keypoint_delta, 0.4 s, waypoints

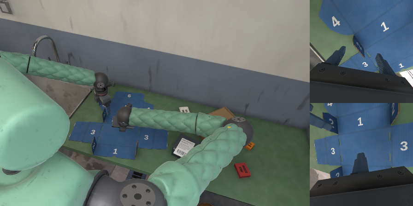R -141 1013 837, -19 90 39, 98 18 5, 0. L -257 1010 982, 0 100 0, 61 0 -79, 88. Base. Camera 1111, 3 70 72, 100 -4 0

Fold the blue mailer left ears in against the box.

R417533353509449576509444580 L494512504432500476566500522 B500500500
